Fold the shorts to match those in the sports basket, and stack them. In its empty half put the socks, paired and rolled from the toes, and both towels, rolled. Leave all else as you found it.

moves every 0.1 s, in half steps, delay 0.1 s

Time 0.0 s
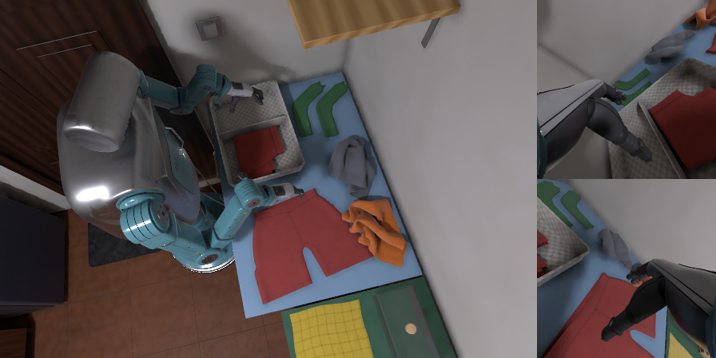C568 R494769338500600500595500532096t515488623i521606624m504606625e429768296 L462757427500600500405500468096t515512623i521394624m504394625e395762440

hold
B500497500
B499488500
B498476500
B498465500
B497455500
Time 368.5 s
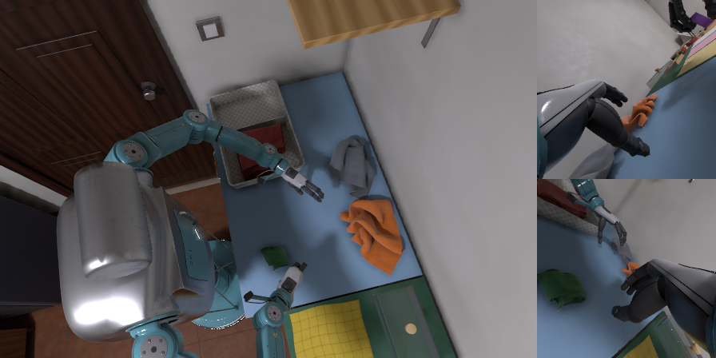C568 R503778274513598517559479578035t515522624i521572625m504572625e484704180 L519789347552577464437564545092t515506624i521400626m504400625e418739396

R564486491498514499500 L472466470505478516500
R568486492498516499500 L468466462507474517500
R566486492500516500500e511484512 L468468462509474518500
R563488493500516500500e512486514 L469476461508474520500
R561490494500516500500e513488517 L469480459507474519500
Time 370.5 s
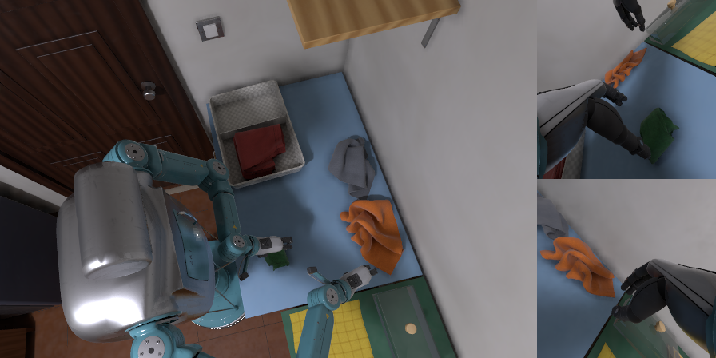C568 R554774273522597510589476539035t515522624i521572625m504572625e496701198 L486786295505600501406505467096t515509624i521398625m504398625e434754354

R517506507501512498500 L496548492498488506500
R510504503 L499530497
hold
L500502500
L500500500
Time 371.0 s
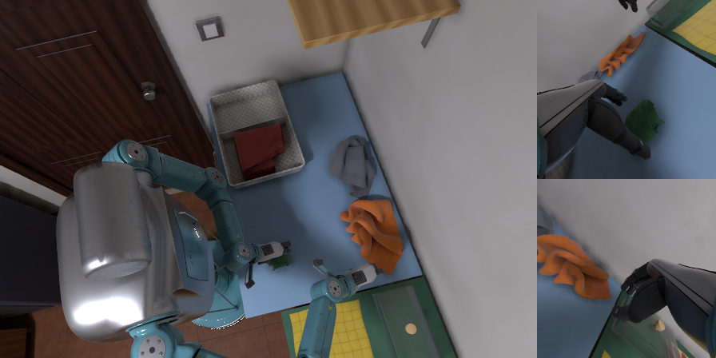C568 R558774275524597508592475531035t515522624i521572625m504572625e497703202 L485795293500600500409500458096t515509624i521398625m504398625e431757348

hold
L500504500
L500510500
L500520500
L502528501
L500534500
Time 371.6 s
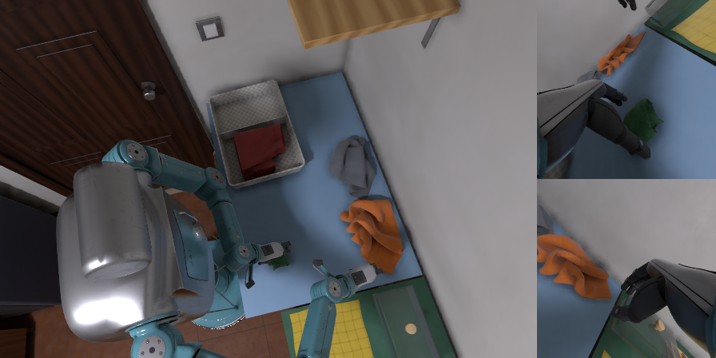C568 R558775275524597508592475531035t515522624i521572625m504572625e497703202 L485798293500600500409500458096t515509624i521398625m504398625e430757348

L500536500e495504503
L500532500e497502503
L502524501
L500514500
hold
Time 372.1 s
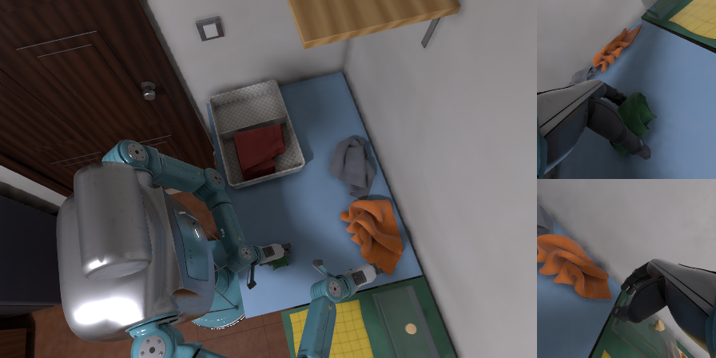C568 R558774275524597508592475531035t515522624i521572625m504572625e497703202 L485806293500600500409500459096t515509624i521398625m504398625e429758348

hold
L500500500
hold
Lt500497500i500501500m500503500
Lt500491500i500507500m500508500
L501500498t500488500i500511500m500512500
Lt500488500i500511500m500512500
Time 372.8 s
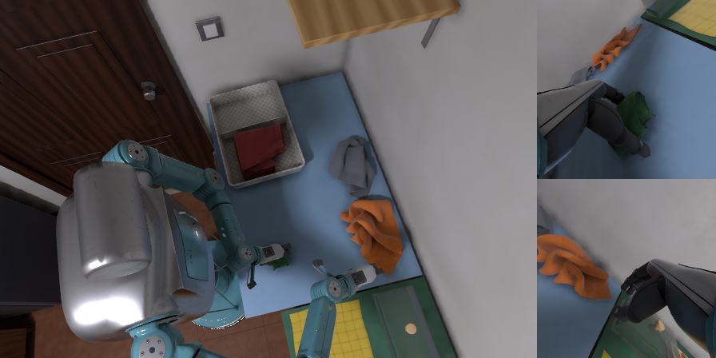C568 R558775275524597508592475531035t515522624i521572625m504572625e497703202 L485806293500600500409500459089t515505625i521400626m504401625e429758348

L501502496t500488500i500510500m500512500
Lt500487500i500511500m500512500
L501500498t500488500i500510500m500512500
L501500498t500489500i500511500m500512500
Lt500492500i500511500m500505500
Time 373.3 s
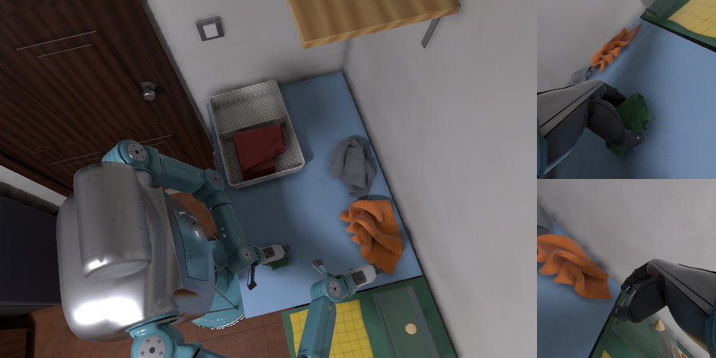C568 R558775275524597508592475531035t515522624i521572625m504572625e497703202 L485807292500600500409500459052t515486625i521418626m504420625e429758347

L501502498t500498500i500505500m500505500
L501502496t500498500i500504500
Li500503499
Lt500492499i500507499m500503500
Lt501487497i500510498m500505499
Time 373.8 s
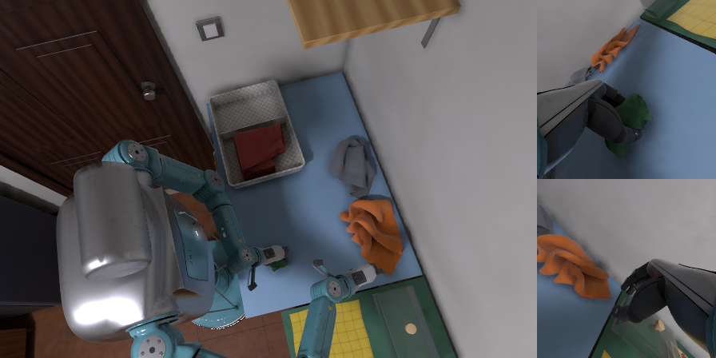C568 R558775275524597508592475531035t515522624i521572625m504572625e497703202 L485807292500600500409500459036t515480625i521428625m504428625e429758347

Lt501489498
Lt500494499i500505499
Lt500500501i500501500
Lt500502501i500500501
hold
Lt500501500m500501500
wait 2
L499492502t500497499i500502499m500502500
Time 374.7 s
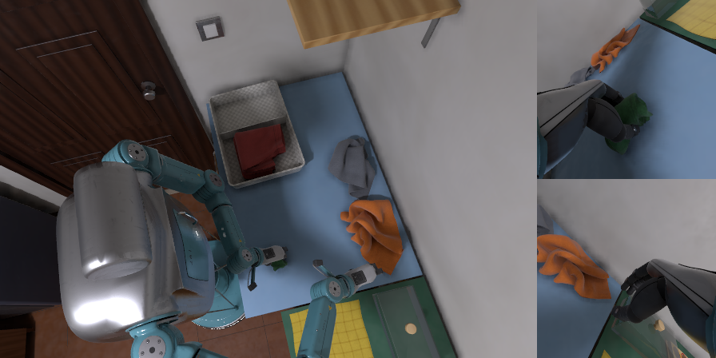C568 R558775275524597508592475531035t515522624i521572625m504572625e497703202 L485807292500600500409500459024t515473624i521435625m504433625e429758347

L499480502t500492499i500505499m500504500
L501470504t501489497i500507498m500505499
L501462504
L501458504t501491498i499506499m500504499
L501458504t500493499m500503500
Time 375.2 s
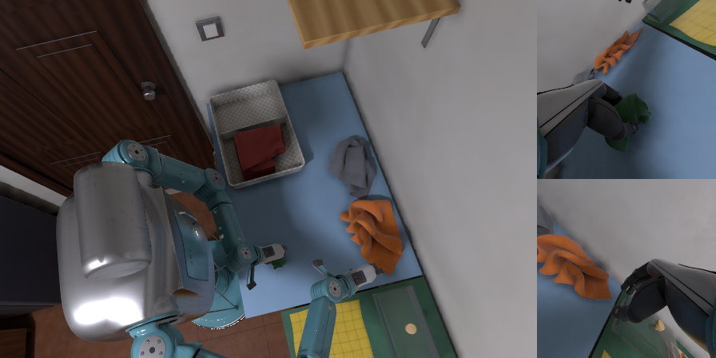C568 R558775275524597508592475531035t515522624i521572625m504572625e497703202 L485800292500600500409500459014t516467623i521439624m504437624e431757348

L499466504500500500500t500494499
L499476504i500505499
L501488503t500496499i500504499
Lt500498500i500502500e507496504
Lt500499500m500501500
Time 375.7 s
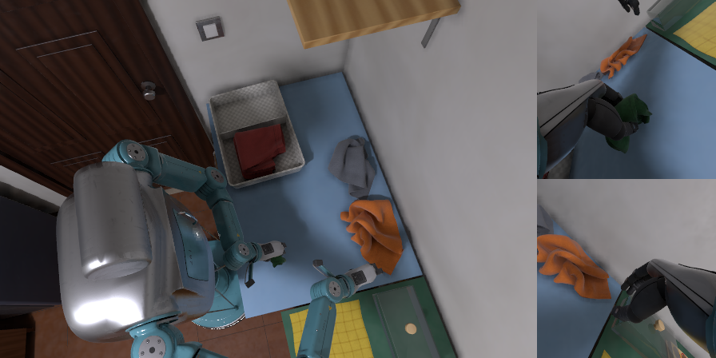C568 R558775275524597508592475531035t515522624i521572625m504572625e497703202 L485793293500600500409500459014t515468623i521439625m504438625e432756349

Lt500499500i500501500
Lt500499500
hold
L499498502t500499500
L498486512500496500500
L495472528500490500500t500499500
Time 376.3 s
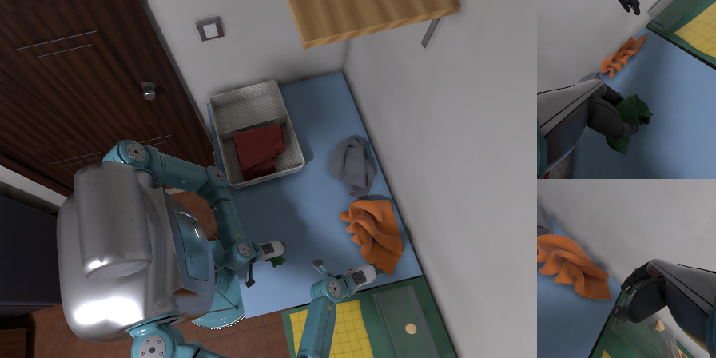C568 R558775275524597508592475531035t515522624i521572625m504572625e497703202 L485792294500600500409500458017t515470624i521439625m504438625e432756350

L493454548500484500500
L491440562500482500500
L491442562498482499500e449534490
L490456558500484500500e406560438
L485470560501482503500e402554425
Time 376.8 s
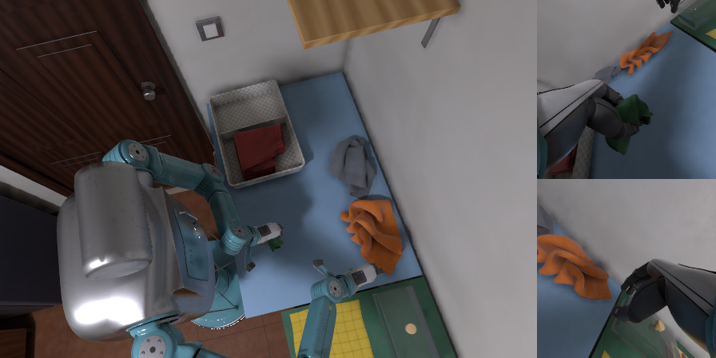C568 R558775275524597508592475531035t515522624i521572625m504572625e497703202 L483779308501600498417500445018t515471625i521439625m504438625e423762348

L482476570504480501500e423532444
L479484579504476501500e440520464
L474490582502476501500e448516479
L471492583502476501500e455512490
L472494586503474499500e461508498
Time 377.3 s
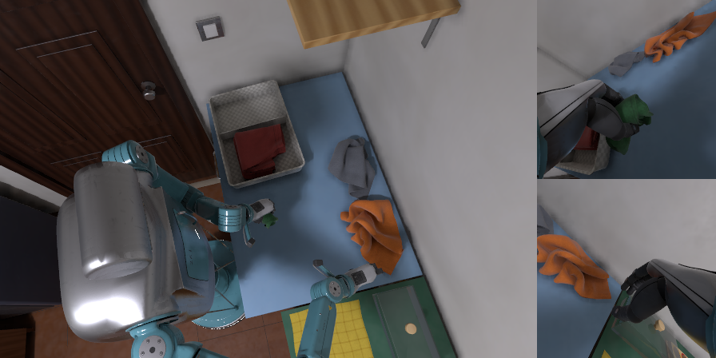C568 R558775275524597508592475531035t515522624i521572625m504572625e497703202 L478775326500600498428499431018t515471625i521439625m504438625e409767340

L472494588502474501500e468506502
L471494590502474501500e473506506
L471494590502474501500e476506509
L471496590502476501500e479504514
L471496591502476501500e482502517
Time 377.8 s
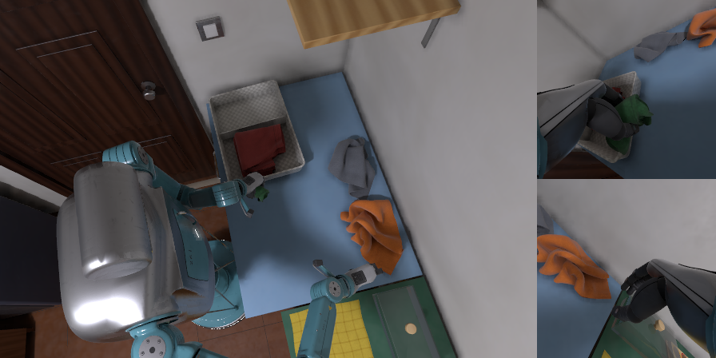C568 R558775275524597508592475531035t515522624i521572625m504572625e497703202 L470773349500600499446499416017t515471625i521439625m504438625e401769341

L471496591502474501500
L471496591502474501500
L471498591502476501500
L468498593502476501500
L469498591500476500500
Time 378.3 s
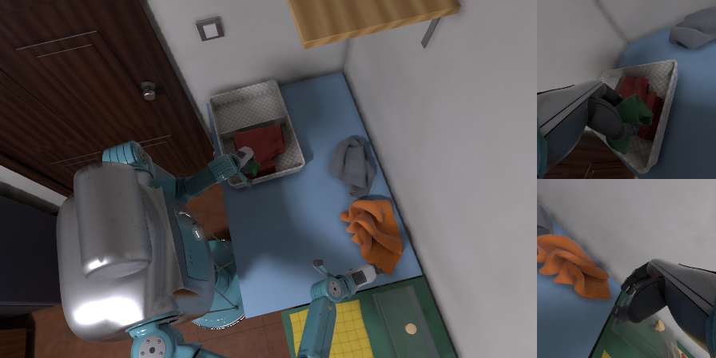C568 R558775275524597508592475531035t515522624i521572625m504572625e497703202 L461772376500600499468499405017t515471625i521439625m504438625e396769348

L471498591500474500500
L471500591500474500500
L470502593498474499500
L469502597496474501500e504494541
L465504602494474500500e504492545
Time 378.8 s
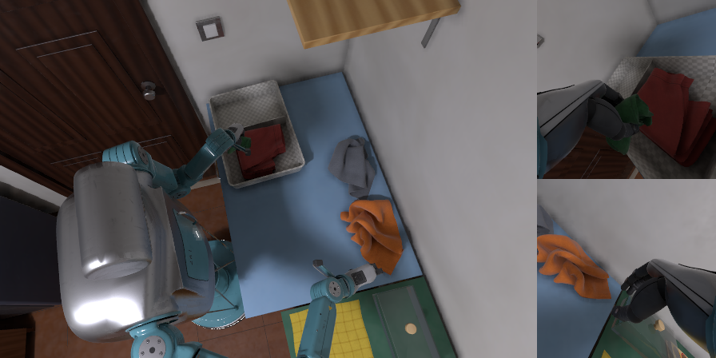C568 R558775275524597508592475531035t515522624i521572625m504572625e497703202 L453772400501600497491497400017t515471625i521439625m504438625e397768356

L462510605494474500500e504490545
L462514605494474500500e505488544
L464516600494474500500
L467518590494474500500
L474522574494472500500
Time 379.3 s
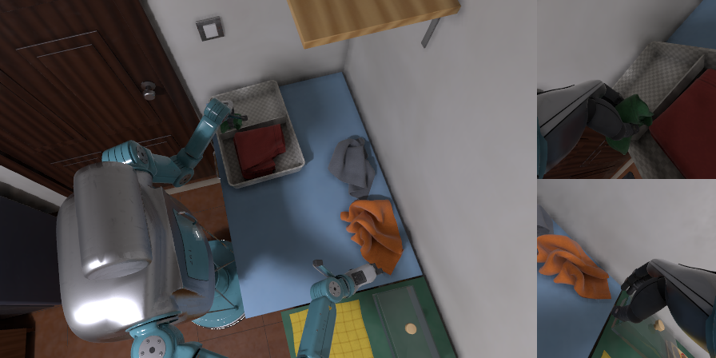C568 R558774275524597508592475531035t515522624i521572625m504572625e497703202 L443776427502599489514489402017t515471625i521439625m504438625e399765368

L480530557494474500500
L486548537494484498500
L490566524494494498500
L496568511496498499500
L499556504498500499500
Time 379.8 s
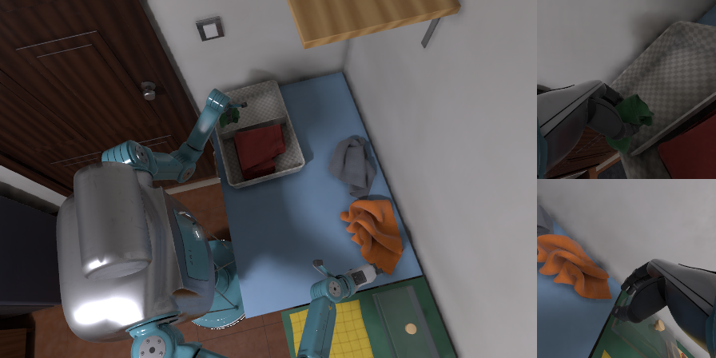C568 R558775275524597508592475531035t515522624i521572625m504572625e497703202 L439789436505598483527483405017t515471625i521439625m504438625e400765369

L500532500
L500510500
hold
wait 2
L500504500
L500508500
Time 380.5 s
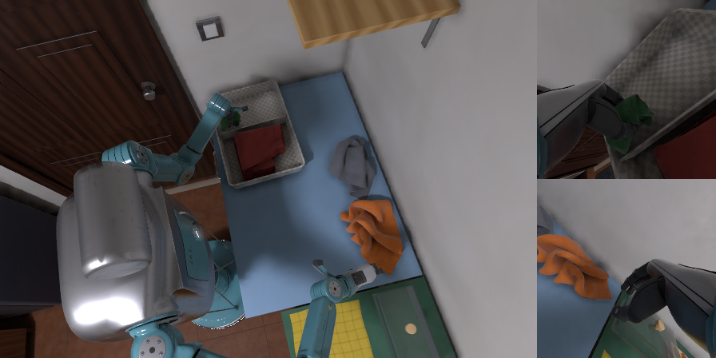C568 R558775275524597508592475531035t515522624i521572625m504572625e497703202 L439793436505598483526483405017t515471625i521439625m504438625e399765367

L500512500
L502512501
L502512501
L500510500
L501512498
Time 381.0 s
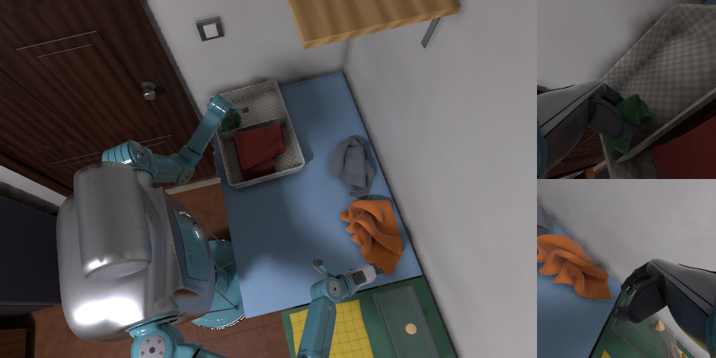C568 R558775275524597508592475531035t515522624i521572625m504572625e497703202 L440796436505598483526483405017t515471625i521439625m504438625e399765367

L501512498
L500512500
L500510500
L502512501
L502512501
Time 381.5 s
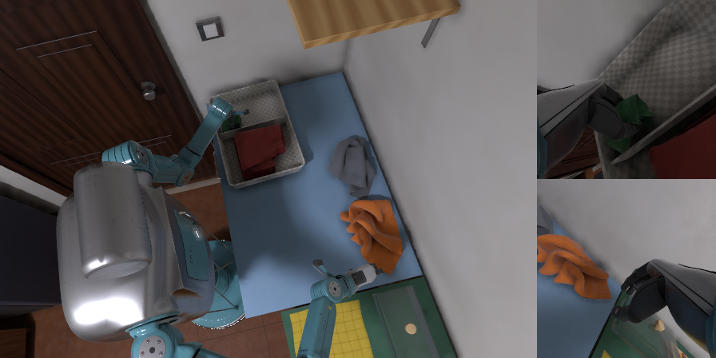C568 R558775275524597508592475531035t515522624i521572625m504572625e497703202 L440799436505598483526483405017t515471625i521439625m504438625e398766366

L500512500
L500510500
L500512500
L503512499
L503512499e490500505
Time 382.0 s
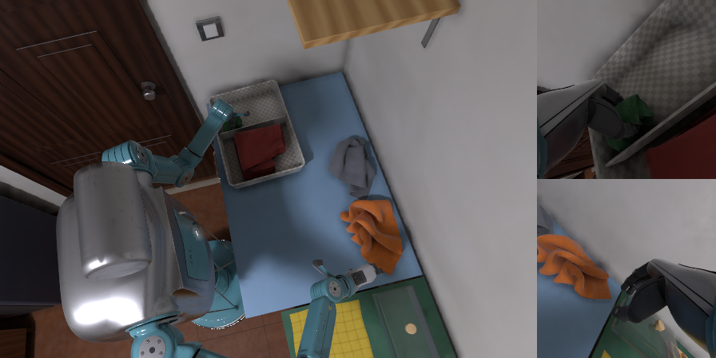C568 R558774275524597508592475531035t515522624i521572625m504572625e497703202 L440802436505598483526483405017t515471625i521439625m504438625e398766365

L502510501e486498510
L499508502e489500507
hold
hold
hold
